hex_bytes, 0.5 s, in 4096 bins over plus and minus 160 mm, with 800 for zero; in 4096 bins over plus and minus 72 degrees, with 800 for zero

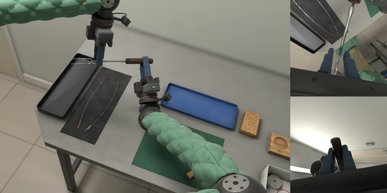R 62 767 780, -16 -49 86, -30 85 43, 18. L -94 730 735, -10 94 -31, 32 -27 -91, 24. Camera 1018, 7 78 63, 100 -9 0

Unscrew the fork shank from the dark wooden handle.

8017F77FA800800800FFB80182080ADD38097FFC8E
